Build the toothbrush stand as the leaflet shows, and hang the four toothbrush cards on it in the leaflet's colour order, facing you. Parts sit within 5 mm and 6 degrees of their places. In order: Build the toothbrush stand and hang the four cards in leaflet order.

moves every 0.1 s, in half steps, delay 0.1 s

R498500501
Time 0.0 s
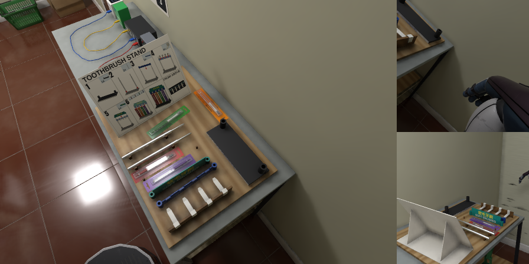C558 R508667231500600500579500561080t513490603i518589604m503590605r489590602l476588586e474629150

R498496501
R498486501e499486498
R498470501e499472498
R497456502e499458498
R497446502e500454500
R498442501e500450500
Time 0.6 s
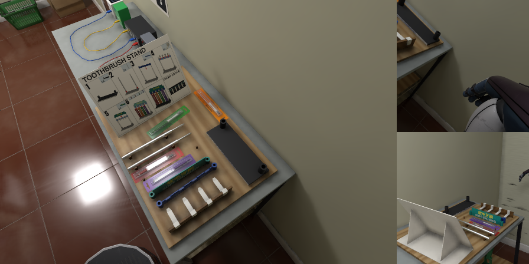C558 R508661231500600500579500561080t513490603i518589604m503590605r489590602l476588586e474622150

R498444501e499450498
R498450501e499452498
R498454501e499454498
R498454501e499454498
R498450501e499452498
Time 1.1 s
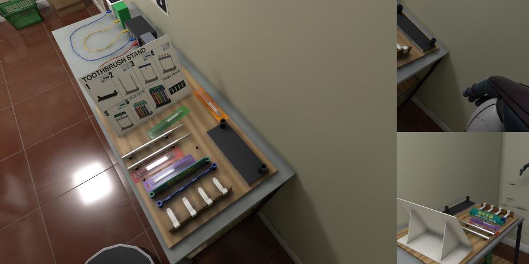C558 R508648231500600500579500561080t513490603i518589604m503590605r489590602l476588586e474611150

R497450502e499452498
R497452502e499452498
R497454502e499454498
R498454501e499454498
R498454501e499454498
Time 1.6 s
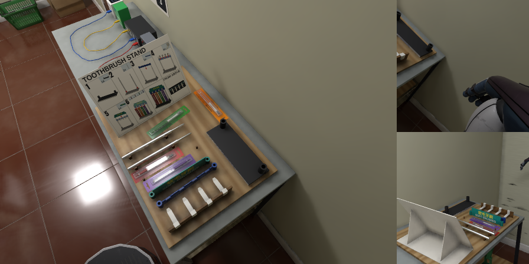C558 R508637231500600500579500561080t513490603i518589604m503590605r489590602l476588586e474599150

R498456501e499454498
R498464501e498456497
R498478501e498470497
hold
hold
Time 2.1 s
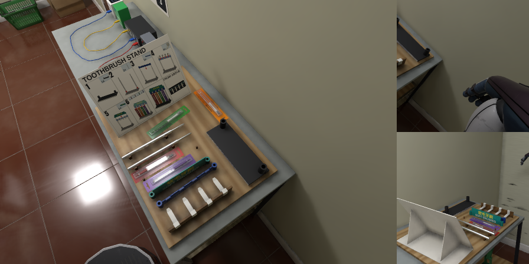C558 R508629231500600500579500561080t513490603i518589604m503590605r489590602l476588586e474591150

hold
B501501502
B505503511
B511507524
B517511537
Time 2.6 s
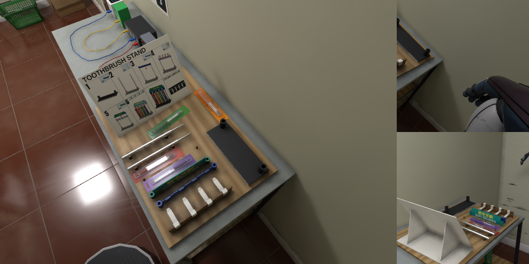C558 R508629234500600500578500563080t513490603i518589604m503590605r489590602l476588586e477591156

B522515550
B526518560
B530521568
B533523574
B534524577
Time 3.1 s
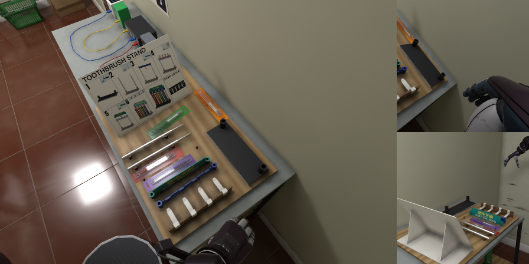C558 R505629277500600500564500577080t513490603i518589604m503590605r489590602l476588586e492591197

R497498502 B534525580
B534525578
B533524575
B530521568
B526518559
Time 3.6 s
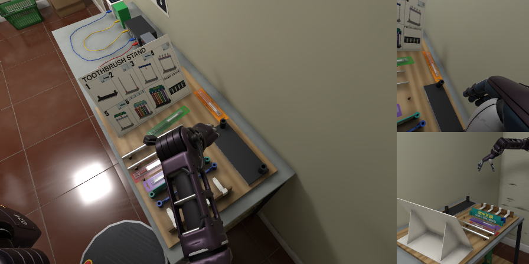C558 R488629333500600500540500592080t513490603i518589604m503590605r489590602l476588586e497591250

B522515549
B516511537
B510507524
B504503511
hold
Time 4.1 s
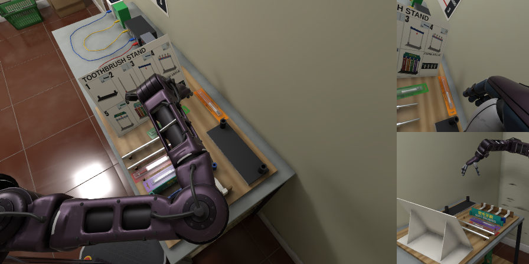C558 R473629358500600500527500596080t513490603i518589604m503590605r489590602l476588586e494591273

hold
hold
hold
hold
hold
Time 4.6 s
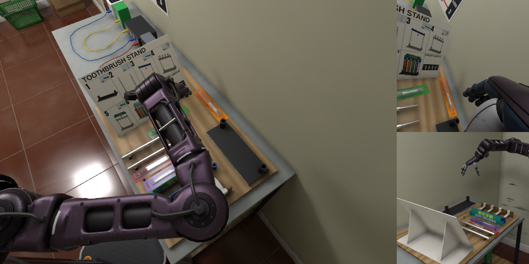C558 R473629358500600500527500596080t513490603i518589604m503590605r489590602l476588586e494591273

hold
hold
hold
Ri501500500r500493501l500499501
Rm501500500r500468497l501483506
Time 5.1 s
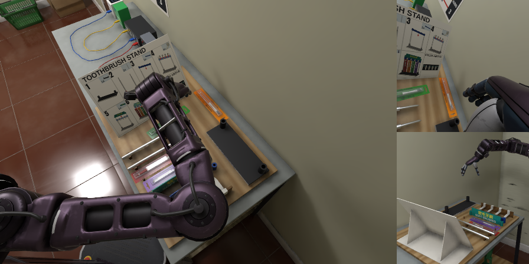C558 R473629358500600500527500596080t513490603i518589604m503590605r489588602l476588586e494591273

Ri502500500m502500500r501447475l505457499
Rr502456458l506448476
Rr501479463l504466460
Rr501496481
Rl500501485
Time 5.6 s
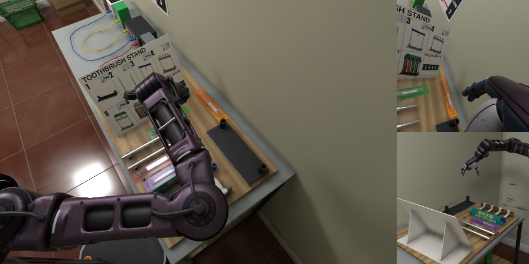C558 R473629358500600500527500596080t513489603i520589604m505590605r491534561l482532555e494591273

Rr500500498
R493506500501496497500t500511501i500486501m500488500r500501496l500500498
R487518499504490495500t500512501
R477534498506480491500t500514501i500488500m500488500
R472548497508472487500t500512500i500489500m500488500r500500499
